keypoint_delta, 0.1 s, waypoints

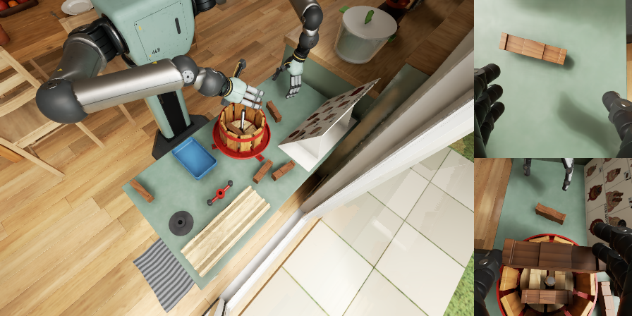R 50 610 576, 52 70 49, 77 -13 -63, 95, tips 0 -63 145, 23 50 147, 0 50 147, -23 64 146. L 238 780 789, -26 95 -14, -56 -3 83, 108, tips 0 64 145, 23 -62 147, 0 -62 146, -23 -62 146. Base. Camera 912, 2 89 45, 100 -2 0

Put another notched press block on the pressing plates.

R507542503506506486484510504t500510501i500499500m500499500r500485502 L499499500496500502501499495t500500500i500500499m500500500r500500500 B500500500
